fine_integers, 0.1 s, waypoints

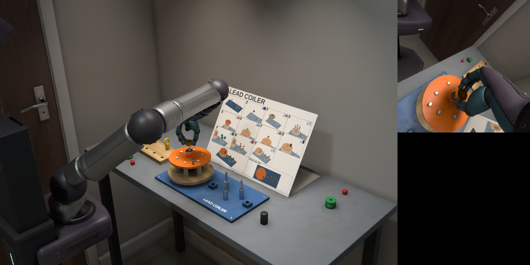R 512 -58 958, 0 0 -100, -33 94 0, 22, tips 15 27 124, 24 64 125, 7 64 125, -10 43 56, -22 42 51. Base. Camera -463 -1225 1733, 59 68 -44, 74 -68 -5
51157,-5828,95842,-5325,30960,56,2242,1550,2695,12422,2406,6433,12533,656,6442,12511,-1043,4330,5550,-2199,4153,5103,0,0,0

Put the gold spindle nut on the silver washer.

51049,-5768,95497,-5318,30971,79,813,1749,4482,11926,2301,5549,12320,612,5653,12138,-1067,4366,5518,-2125,4069,5196,22,-69,0
